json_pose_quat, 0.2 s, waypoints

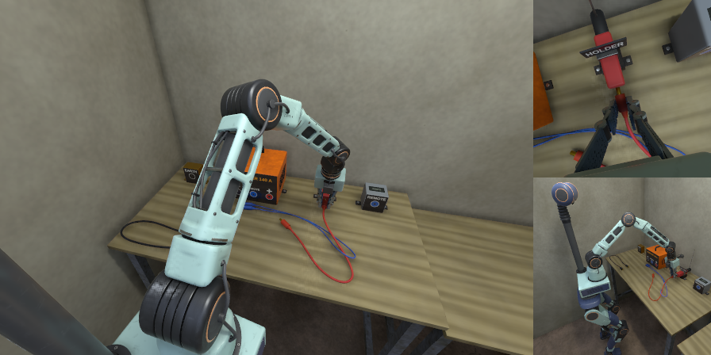R 627 -134 58, 24 2 -97, 11 -99 0, 20. Base. Camera -96 -191 700, 74 31 -60, 38 -93 -1
{"arm": {"position": [0.627, -0.134, 0.058], "rotation": [0.005, -0.991, -0.055, -0.121], "gripper": 0.020}, "base": [0.000, 0.000, 0.000]}

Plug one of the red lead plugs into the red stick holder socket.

{"arm": {"position": [0.635, -0.133, 0.058], "rotation": [0.004, -0.991, -0.055, -0.125], "gripper": 0.000}}
